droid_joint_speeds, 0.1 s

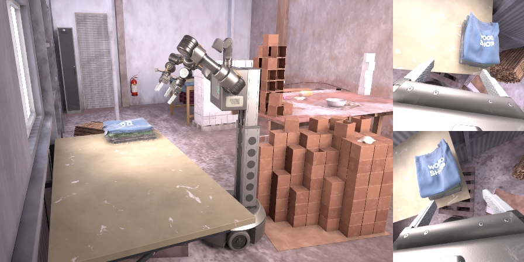R joints 133 65 -116 125 -64 -1 -35, 523 -365 1117, 54 18 -82, 12 -98 -14, 110. L joints 129 7 -105 132 -71 -11 46, 473 45 1112, 58 -13 -80, 11 -96 24, 110. Torso joints 737. Base. Camera 639 2104 1467, -17 -95 -27, -98 17 0

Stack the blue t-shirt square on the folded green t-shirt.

done
